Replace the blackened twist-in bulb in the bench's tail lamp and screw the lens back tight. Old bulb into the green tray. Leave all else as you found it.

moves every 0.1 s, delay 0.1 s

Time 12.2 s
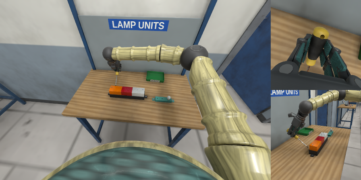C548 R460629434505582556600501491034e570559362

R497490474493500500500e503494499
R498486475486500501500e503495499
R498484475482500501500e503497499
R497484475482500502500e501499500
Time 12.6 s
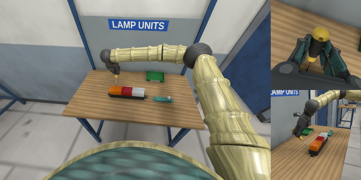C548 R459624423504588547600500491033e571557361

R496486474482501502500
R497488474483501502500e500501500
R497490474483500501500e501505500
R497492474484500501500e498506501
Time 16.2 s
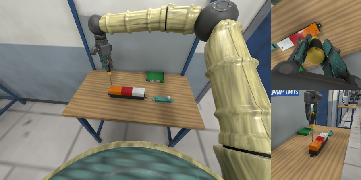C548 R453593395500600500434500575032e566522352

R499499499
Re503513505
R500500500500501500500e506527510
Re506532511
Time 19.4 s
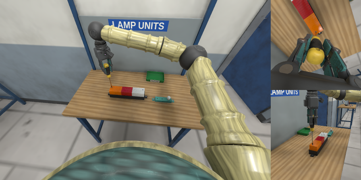C548 R452599394500600501432500427032e567561362

R501504499499448500500e502504500
R500504499500449499500e501506500
R500504499500449499500e498506501
R500504500499449499500e497504501
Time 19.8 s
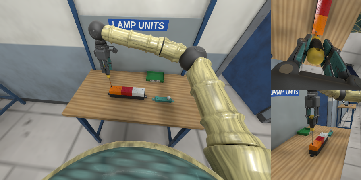C548 R452598394499600501503501400032e567561362

R500504500499448499500e500505500
R500504500500448499500e500505500
R500504500500448499500e498506501
R500504500500448499500e498505501
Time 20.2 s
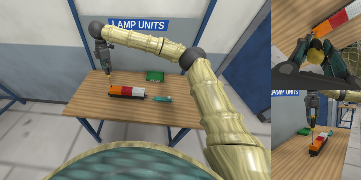C548 R452598394499600500572500431032e567563363

R500504500500449499500e501505500
R501504500500449500500e502505500
R501504501499448500500e501503500
R500504501500448499500e500502500
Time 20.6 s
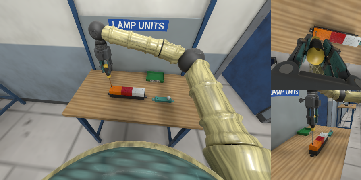C548 R452598394499600499600501501032e567564363

R500504500500448499500e500503500
R500504501500449499500e500503500
R500504501500449500500e498505501
R500504501500464500500e501503500
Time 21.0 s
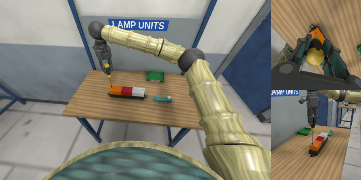C548 R452598394500600500570500571032e566564363

R500504500500484500500e501502500
Re501504500
hold
hold
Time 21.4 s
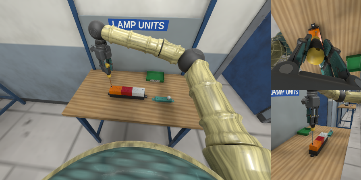C548 R452598394500600500560500580032e567564363

R499499500e499493500
R499493500500499500500e502478498
R500492500500513500500
R501494499500535500500e501489499
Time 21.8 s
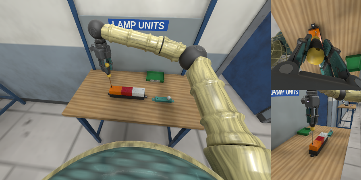C548 R452596394500600500566500575032e567558362

R500498500500547500500e501494499
R499500500500549501500e502494499
R499500499500549500500e501495499
R500499499501549500500e502495499
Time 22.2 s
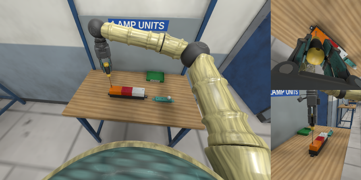C548 R452596394500600499599500512032e568555361

R499500499501550500500e501495499
R499500500500550500500e501495499
R499499500500549501500e501493499
R499499499500549501500e501493499
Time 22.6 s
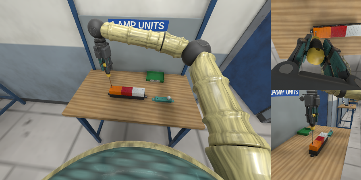C548 R452596394500600500580500440032e568553361

R500499499500550500500e500494499
R500500500500550500500e500494499
R499500501500549500500e499494499
R499500500500550500500
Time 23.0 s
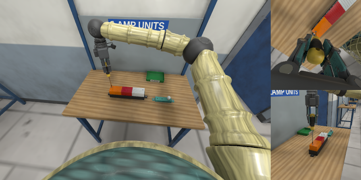C548 R452596394500600500517500401032e568550361

R500499500500550500500e501491498
R500499500501550500500e500494499
R500500500500549501500
R500499500500549501500e501491498
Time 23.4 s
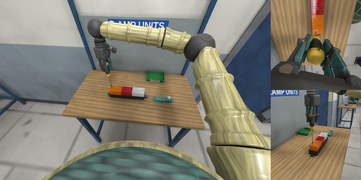C548 R452596394500600500444500417032e568546360

R500499500500550500500e500492498
R500499500500550500500e499491498
R500499500500549500500e499490498
R500500500500549500500e498490498
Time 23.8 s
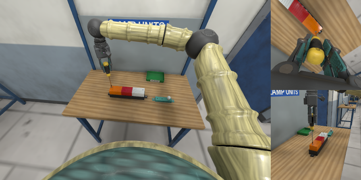C548 R452596394500600500402500478032e568542359

R500500501501550500500e499489497
R500499500501550500500
R501499500500549501500e500488497
R501499500500548501500e501490497
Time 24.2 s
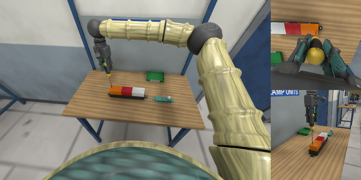C548 R452596394500600501414500551032e567537358

R501504500500520500500
R500508500500478500500e501511503
R499508500500455500500e502518505
R499505499500450500500e501515504
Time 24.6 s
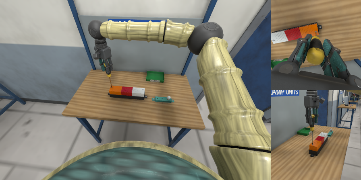C548 R452598394500600500408500539032e568539358

R499503499500449500500e502513503
R499503499500449499500e501513503
R499502500499449499500e500512503
R500502500499449500500e500512503
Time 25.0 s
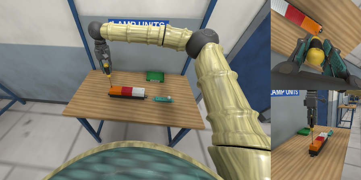C548 R452599394500600501407500463032e568544360

R500502499499449500500e501511502
R500502499500449500500e501511502
R500502499500449499500e501511502
R500502500500448499500e500510502
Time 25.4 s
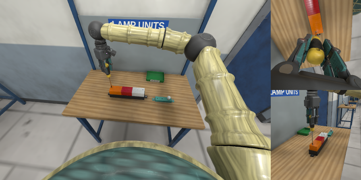C548 R452598394499600501460500408032e568548360

R500502500500449499500e499510502
R501502500500449500500
R500502500500449500500e501507501
R500502500500449499500e498510502
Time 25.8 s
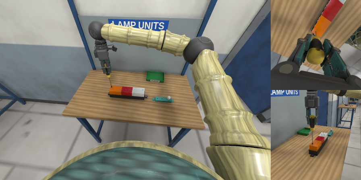C548 R452598394499600500536500407032e568552361

R500502500500449499500e500508501
R500502500500449500500e500506501
R501502500500449500500e501508501
R500502500500448500500e501508501
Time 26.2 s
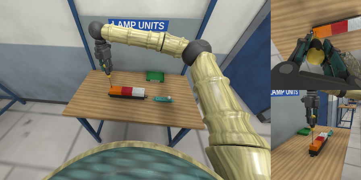C548 R452598394500600500591500458032e568555362

R500502500500448500500e500507501
R500502500500449499500e499507501
R500502500500449500500e500508501
R500502501499449500500e499507501
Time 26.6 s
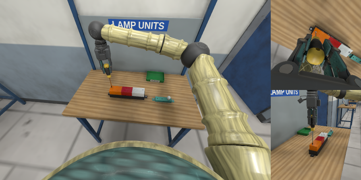C548 R452598394500600500594500534032e568557362

R500502501499449500500e498506501
R500502500500459500500
R500502499500479500500
R500502500500494500500
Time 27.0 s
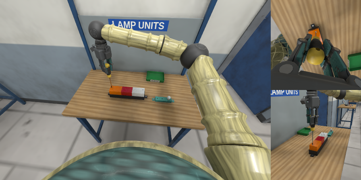C548 R452598394500600500561500580032e568558362

hold
hold
R499498500500499500500
R499494499500502500500e499499500
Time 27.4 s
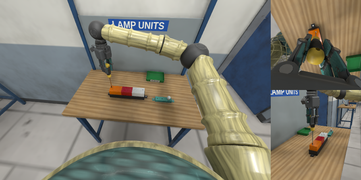C548 R452598394500600500559500581032e567558362

R500494499500520500500e499498500
R500497499500540500500e499497500
R500499500500548500500
R500500500500549500500e501494499
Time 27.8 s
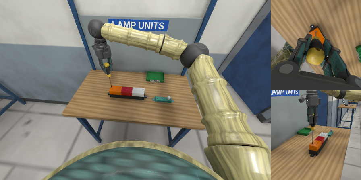C548 R452597394500600499590500543032e567556362

R500500499501550500500e502496499
R499500499501550500500e501496499
R499499500500549500500e500494499
R499499500500549501500e501494499
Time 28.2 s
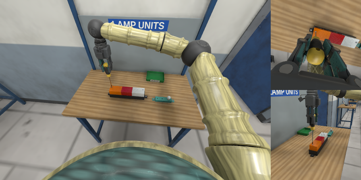C548 R452597394500600500595500469032e568554361

R499499500500550501500e501493499
R500500499500550500500e501494499
R500500500500549500500e500493499
R499500500500549500500e499493499
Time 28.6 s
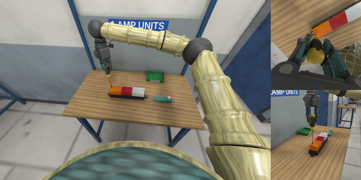C548 R452597394500600500547500412032e568551361

R499499500500550500500e499494499
R500499500501550500500
R500499500501550500500e501491498
R500499500500550501500
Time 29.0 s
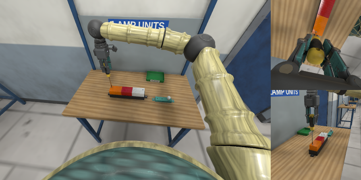C548 R452597394500600501473501404032e568547360

R500500500500549501500e501491498
R500499501500549500500e500492498
R500499500500550500500e499492498
R500500500500550500500e498490498
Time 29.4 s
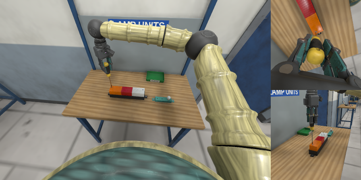C548 R452597394500600500415500448032e568543359

R500500500500550500500e498490498
R500499500500549501500e500488497
R500499500501550501500e500488497
R501499500500550500500e499489497
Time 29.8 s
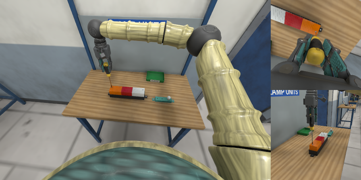C548 R452597394500600500402500522032e568538358

R500499500500549500500e498489497
R500500500500542500500
R500504500500507500500e501501500
R500507500500470500500e501514504
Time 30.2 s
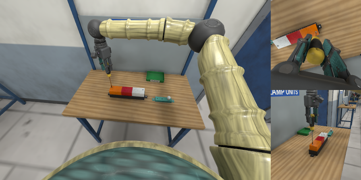C548 R452597394501600500427500568032e567535357

R500507500500453500500e502515504
R500503500500449500500e503512503
R499503499500448500500e502513503
R499503499500449500500e501512503
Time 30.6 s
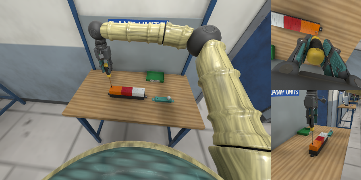C548 R452598394500600501400500495032e568541359

R499503500500449500500e501513503
R500503500499449500500e502514503
R500503499500449500500e501513503
R500503499500448500500e500512503
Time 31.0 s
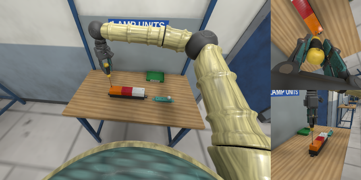C548 R452598394499600500432500426032e568545360

R500503500500449499500e501511502
R500503500500449499500e500510502
R500503500500449499500e499510502
R500503500500448500500e499509502
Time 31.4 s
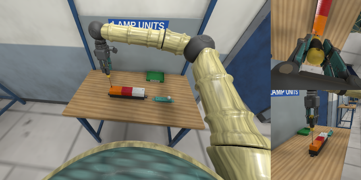C548 R452598394500600500503500400032e568550361

R500503500500448500500e501508501
R500503500500449500500e501508501
R500503500500449500500e499510502
R500503500500448500500e499510502
